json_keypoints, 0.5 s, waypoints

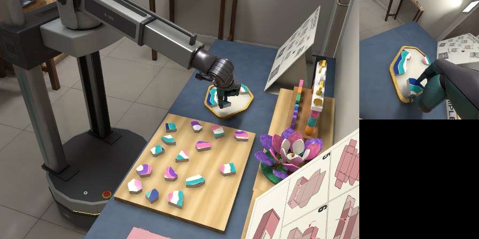R 670 91 871, 1 0 -100, -15 99 0, 16, tips 15 20 122, 15 71 123, 7 32 71, -8 28 65, -17 31 57. Base. Camera 1160 -957 1682, -44 65 -62, 83 56 0
{"arm": {"points": [669.1, 90.7, 990.5, 672.6, 73.2, 870.5, 667.3, 108.7, 870.5], "thumb": [15.1, 20.5, 121.5], "index": [15.3, 70.8, 123.0], "middle": [7.0, 32.0, 70.6], "ring": [-7.8, 27.8, 65.0], "little": [-16.8, 31.2, 56.6]}, "base": [0.0, 0.0, 0.000]}

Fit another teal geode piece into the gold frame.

{"arm": {"points": [608.9, 178.4, 989.4, 615.2, 171.7, 869.3, 599.5, 185.6, 869.5], "thumb": [16.2, 34.0, 118.6], "index": [16.9, 57.4, 120.8], "middle": [6.9, 32.0, 70.5], "ring": [-7.9, 27.8, 63.9], "little": [-16.3, 30.8, 57.7]}}
